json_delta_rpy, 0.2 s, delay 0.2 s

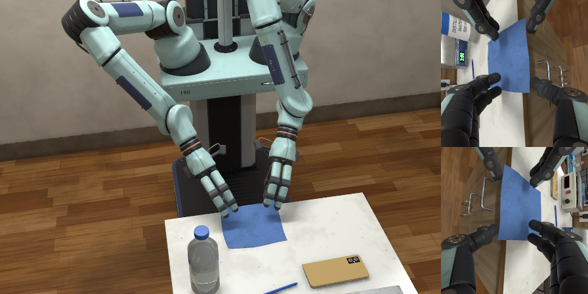R 693 -128 839, 62 39 -68, 74 0 67, 59, tips 0 -43 177, 15 38 178, -15 39 179. L 692 -2 840, 62 -38 -68, -74 -1 -67, 58, tips 0 43 177, 15 -37 178, -15 -38 179. Camera 1752 -288 1893, -78 11 -62, 16 99 -3

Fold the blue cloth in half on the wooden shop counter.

{"right": {"position": {"x": -1.7, "y": -0.3, "z": 2.2}, "grip": 0.28, "thumb": {"thumb_x": 0.0, "thumb_y": 3.4, "thumb_z": 0.0}, "index": {"index_x": 0.0, "index_y": -3.6, "index_z": 0.0}, "middle": {"middle_x": 0.0, "middle_y": -3.5, "middle_z": 0.0}}, "left": {"position": {"x": -2.3, "y": 0.1, "z": 1.8}, "grip": 0.27, "thumb": {"thumb_x": 0.0, "thumb_y": -3.4, "thumb_z": 0.0}, "index": {"index_x": 0.0, "index_y": 3.6, "index_z": 0.0}, "middle": {"middle_x": 0.0, "middle_y": 3.5, "middle_z": 0.0}}}
